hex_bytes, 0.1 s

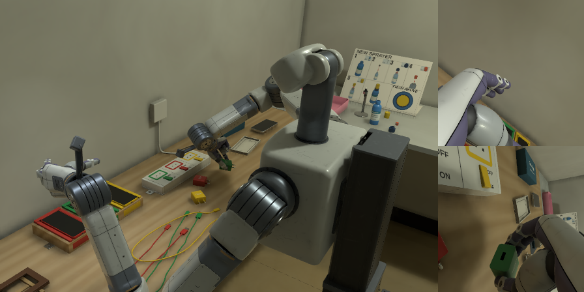R 60 824 1546, 56 82 9, -6 -7 100, 34, tips 15 21 124, 23 70 125, 6 70 125, -10 41 57, -22 41 52. L -332 550 998, 5 21 98, 99 -12 -3, 96, tips 15 12 123, 21 -106 124, 4 -106 125, -13 -107 122, -28 -104 102. Base. Camera 894, 2 44 90, 100 -5 0

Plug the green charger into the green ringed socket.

8567E57608048CB87ECD3800800800800800800800800800800800800800800800800800800800800800000800800800800800800800800800800800800800800800800800800
